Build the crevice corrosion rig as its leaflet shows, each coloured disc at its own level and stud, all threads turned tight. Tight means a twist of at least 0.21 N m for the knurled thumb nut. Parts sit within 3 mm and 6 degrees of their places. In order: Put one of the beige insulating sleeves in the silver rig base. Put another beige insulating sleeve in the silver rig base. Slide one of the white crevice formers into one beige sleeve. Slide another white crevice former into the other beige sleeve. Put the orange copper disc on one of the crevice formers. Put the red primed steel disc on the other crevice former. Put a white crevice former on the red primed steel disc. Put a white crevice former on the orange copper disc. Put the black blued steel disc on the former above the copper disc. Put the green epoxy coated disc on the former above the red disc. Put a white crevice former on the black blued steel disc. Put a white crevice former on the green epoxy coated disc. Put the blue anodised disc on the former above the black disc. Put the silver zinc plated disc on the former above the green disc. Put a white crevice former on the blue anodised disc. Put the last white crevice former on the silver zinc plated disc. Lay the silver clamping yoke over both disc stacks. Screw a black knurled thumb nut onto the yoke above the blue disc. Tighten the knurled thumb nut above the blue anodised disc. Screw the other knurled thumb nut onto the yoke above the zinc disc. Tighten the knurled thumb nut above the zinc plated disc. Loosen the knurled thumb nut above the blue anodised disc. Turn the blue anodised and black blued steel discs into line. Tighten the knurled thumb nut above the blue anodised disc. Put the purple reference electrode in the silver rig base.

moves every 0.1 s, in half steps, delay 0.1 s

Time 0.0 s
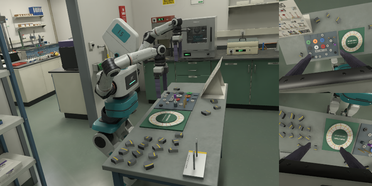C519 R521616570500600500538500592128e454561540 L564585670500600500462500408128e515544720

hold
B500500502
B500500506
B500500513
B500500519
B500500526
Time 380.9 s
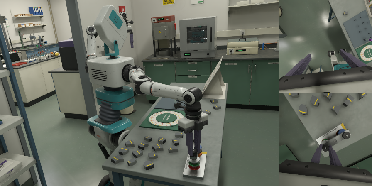C519 R542649461500600500587500549028e494584518 L464564749500600500572500431128e399522721

hold
R502500501500548500500e497510501
R502500501500596500500
R502500501500612500500
R502500501498614499500
R502500501500614500500
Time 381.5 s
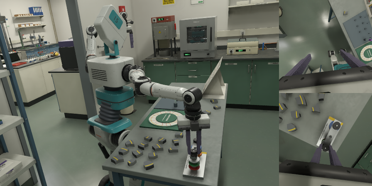C519 R542649461500600500596500472028e493584518 L464564749500600500572500431128e399522721

R502500501500614500500
R502500501500614500500
R502500501500614500500
R502500501500612500500e502502501
R502500501500612500500
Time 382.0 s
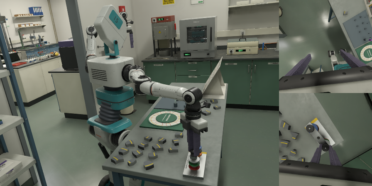C519 R542649461500600500520501402028e494584518 L464564749500600500572500431128e399523721

R502500501500614500500
R502500501500614500500e500506500
R502500501500614500500
R502500501500614500500
R502500501499614502500
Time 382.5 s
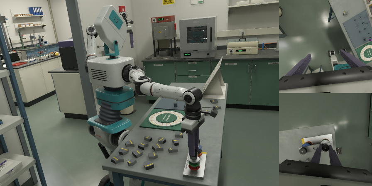C519 R542649461500600501430500429028e494584518 L464564749500600500572500431128e400522721

R502500501500612500500
R502500501500612500500
R502500501499614502500
R502500501499614502500
R502500501500614500500e498506499
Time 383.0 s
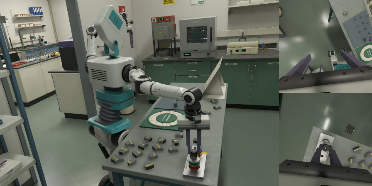C519 R542649461500600501408500539028e494583518 L464564749500600500572500431128e399522721

R502500501500614500500
R502500501500614500500
R502500501500612500500
R502500501500612500500
R502500501500614500500
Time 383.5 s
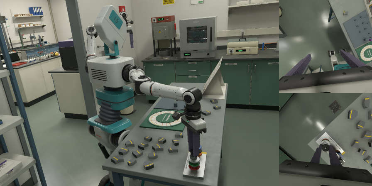C519 R542650461500600501492499600028e494583518 L464564749500600500572500431128e399522721

R502500501500608500511
R502500501500578500500e500502500
R502500501500542500500
R500500500499518502500
hold
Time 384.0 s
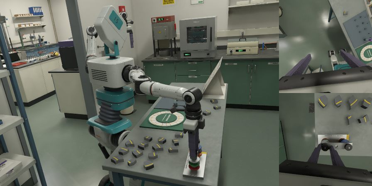C519 R543650461500600500551500586039e494583518 L465564749500600500572500431128e400523721

hold
hold
hold
R500500500500452500500
R500500500500404500500
R500500500500388500500
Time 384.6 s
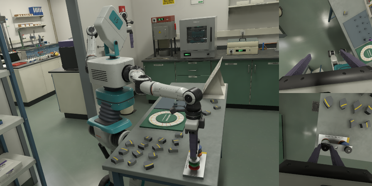C519 R543650461500600500528500596039e494583518 L465564749500600500572500431128e400523721

R500500500500386500500e501506498
R500500500500386500500
R500500500500386500500
R498500499502386501500
R500500500502388501500
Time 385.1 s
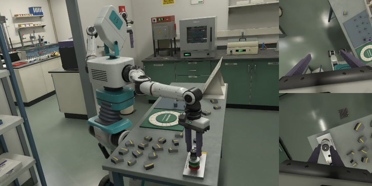C519 R542649461500600501421499561039e494584518 L464564749500600500572500431128e400523721

R502500501500388500500
R500500500500386500500e496508501
R498500499501386498500
R500502500501386498500
R500500500500386500500
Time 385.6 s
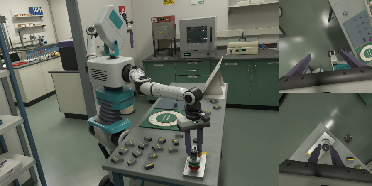C519 R542650461500600501405500469039e494584518 L465564749500600500572500431128e399522721

R500498500500388500500
R500500500500388500500
R498500499500386500500
R500500500500386500500
R500500500500386500500e501506498
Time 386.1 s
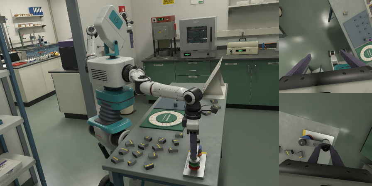C519 R542649461500600500484500401039e494584518 L464564749500600500572500431128e399522721

R500500500500386500500
R500500500502388501500
R500500500502388501500
R502500501500386500500
R500500500500386500500
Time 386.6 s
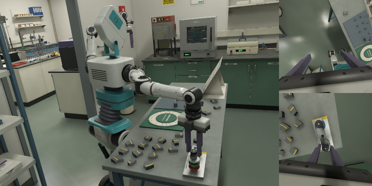C519 R543650461500600500580500440039e494584518 L465564749500600500572500431128e399522721

R500500500500386500500e498508499
R500500500500388500500
R500500500500394500479
R500500500500422500500
R500500500500456500500
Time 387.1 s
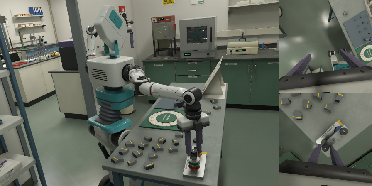C519 R543649461500600500591500542038e493584518 L465564749500600500572500431128e399522721

R500500500500482500500
hold
hold
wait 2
R502500501500548500500
R502500501500596500500
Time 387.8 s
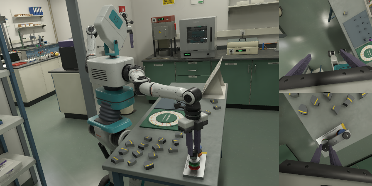C519 R542649461500600500590500545029e493584518 L464564749500600500572500431128e399522721

R502500501500612500500
R502500501500612500500e502506501
R502500501500614500500
R502500501500614500500
R502500501500612500500
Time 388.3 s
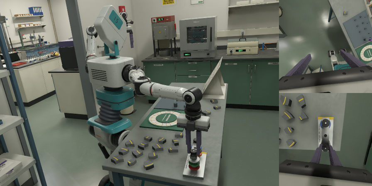C519 R542650461500600500575500434029e494584518 L464564749500600500572500431128e399522721

R500500500500612500500
R500500500500614500500
R500500500500614500500
R502500501500614500500e499506502
R502500501500614500500
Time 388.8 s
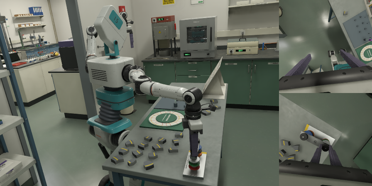C519 R542650461500600500488500401029e494584518 L464564749500600500572500431128e399522721

R502500501500612500500
R500502500498612499500
R500502500500614500500
R502502501500614500500e498506499
R501502503500614500500
